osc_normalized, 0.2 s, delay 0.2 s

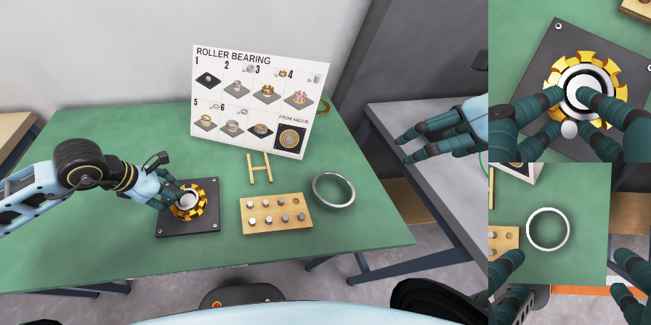R 323 -359 280, 31 2 -95, 6 -100 0, 78, tips 19 -48 131, 19 47 131, -19 47 131, -19 -47 131. L 385 156 78, 19 -40 -89, -90 -44 0, 10, tips 18 13 131, 19 -13 131, -19 -15 131, -19 14 131. Base. Camera 126 -7 538, 59 -5 -80, -9 -100 0

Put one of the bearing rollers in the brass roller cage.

[-0.003, 0.000, 0.001, 0.000, 0.000, 0.000, -0.41, 0.000, 0.000, 0.000, 0.000, 0.000, 0.000, 0.000, 0.000, 0.000, 0.000, 0.000, 0.000, 0.000, 0.000, 0.000, 0.000, 0.000, 0.000, 0.82, 0.000, 0.000, 0.000, 0.000, 0.000, 0.000, 0.000, 0.006, 0.000, 0.000, 0.000, 0.000, 0.000, 0.000, 0.000]
